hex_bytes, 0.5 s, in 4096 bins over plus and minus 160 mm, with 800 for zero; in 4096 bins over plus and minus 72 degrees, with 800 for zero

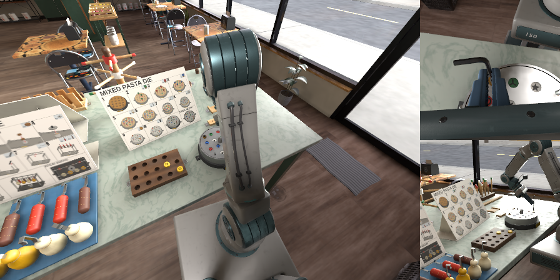R 117 494 436, 46 71 -54, -76 0 -65, 5. Camera 627, 0 77 64, 100 0 0

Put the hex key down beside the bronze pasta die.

87E7E97818097F17ECFF0
